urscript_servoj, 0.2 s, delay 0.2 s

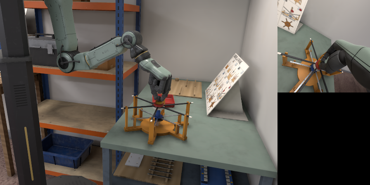R joints 52 1 116 -3 -80 6, 391 -385 146, 2 -1 -100, 53 -85 2, 0, tips 20 43 148, 21 70 150, 8 54 75, -14 52 67. Torso joints 781. Base. Camera -128 -1138 470, 46 83 -32, 88 -48 3
servoj([0.9073, 0.0231, 2.0265, -0.0582, -1.3902, 0.0991])
rq_move(254)
set_thumb([0.020, 0.043, 0.148])
set_index([0.021, 0.070, 0.150])
set_middle([0.008, 0.054, 0.075])
set_ring([-0.014, 0.052, 0.067])
set_torso([0.781])
set_base([0.000, 0.000, 0.0000])

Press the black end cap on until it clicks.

servoj([0.9062, 0.0248, 2.0257, -0.0589, -1.3908, 0.1000])
rq_move(255)
set_thumb([0.022, 0.059, 0.143])
set_index([0.024, 0.053, 0.144])
set_middle([0.008, 0.053, 0.076])
